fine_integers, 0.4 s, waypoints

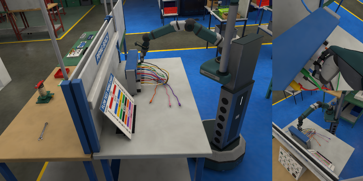R 531 498 167, -37 47 -80, 73 -39 -56, 1, tips 17 36 106, 18 58 108, 7 45 63. Base. Camera -841 1356 964, 72 -41 -55, -54 -84 -9
53115,49757,16673,-21998,-12078,1353,75,1696,3566,10571,1840,5778,10768,657,4504,6280,0,0,0

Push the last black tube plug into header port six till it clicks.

52878,49585,16736,-21929,-12112,1350,0,2015,4471,10167,2037,4879,10168,657,4604,6080,-3,6,-2
